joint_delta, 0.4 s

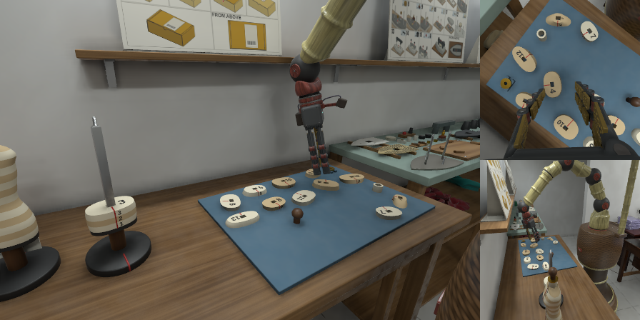R joints 9 25 32 82 -13 53 -34, 569 -134 91, -23 -15 -96, -56 83 1, 68. Torso joints 180. Camera 148 473 355, 76 -55 -34, -58 -81 1

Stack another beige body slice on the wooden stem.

R516512509498465466458500
